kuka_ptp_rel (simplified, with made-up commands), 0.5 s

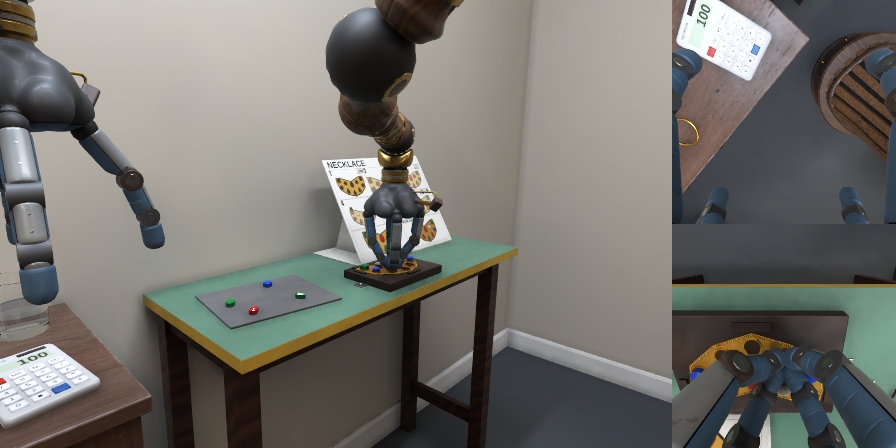R joints -25 47 90 77 -47 -81 -106, 651 -457 47, 1 0 -100, 64 77 0, 1, tips 0 -10 180, 11 0 181, -1 10 180, -11 1 180. L joints 72 50 -105 129 49 -105 148, 468 221 223, 0 0 -100, 0 -100 0, 195, tips 0 110 179, 110 0 179, 0 -110 179, -110 0 179. Torso joints 528. Camera -4 240 323, 76 -62 -20, -63 -78 0

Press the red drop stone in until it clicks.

R: PTP_REL {A1 0.80, A2 -0.20, A3 -0.42, A4 -1.36, A5 0.01, A6 0.52, A7 0.47}
R: GRIP(0.0)
R: SET_thumb({thumb_x 0.0, thumb_y -2.3, thumb_z 1.2})
R: SET_index({index_x 3.0, index_y 0.0, index_z 1.9})
R: SET_middle({middle_x -0.3, middle_y 2.8, middle_z 1.5})
R: SET_ring({ring_x -2.8, ring_y 0.5, ring_z 1.5})
L: PTP_REL {A1 -0.61, A2 -0.06, A3 0.43, A4 -0.41, A5 0.16, A6 -0.17, A7 0.07}
SET_torso({t1 -1.0})
